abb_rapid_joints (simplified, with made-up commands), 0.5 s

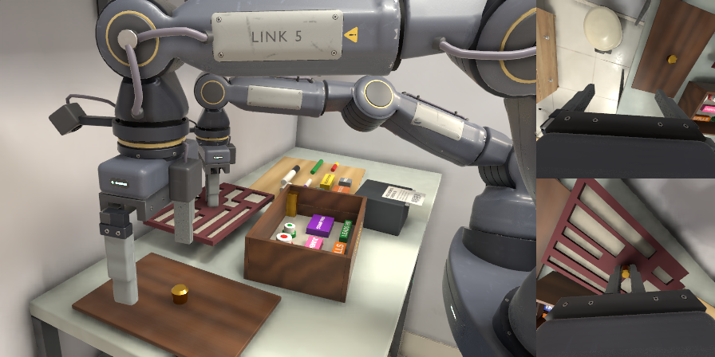R joints -18 77 17 19 -35 94 -10, 661 -7 74, 0 0 -100, 56 -83 0, 15. L joints 4 35 -12 55 -13 86 -13, 562 379 177, 0 0 -100, 0 -100 0, 110. Torso joints 369. Base. Camera 361 717 416, 23 -91 -35, -96 -26 5
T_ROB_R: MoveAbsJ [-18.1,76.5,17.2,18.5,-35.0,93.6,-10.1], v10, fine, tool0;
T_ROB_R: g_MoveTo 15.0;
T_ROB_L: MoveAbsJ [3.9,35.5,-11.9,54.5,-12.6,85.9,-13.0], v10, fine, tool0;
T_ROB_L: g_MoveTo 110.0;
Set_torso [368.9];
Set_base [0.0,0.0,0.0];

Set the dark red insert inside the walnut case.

T_ROB_R: MoveAbsJ [-18.0,65.2,21.5,33.2,-36.7,93.2,-5.0], v150, fine, tool0;
T_ROB_R: g_MoveTo 8.1;
T_ROB_L: MoveAbsJ [3.9,35.5,-11.9,54.5,-12.6,85.8,-13.0], v10, fine, tool0;
Set_base [-0.2,0.1,0.0];
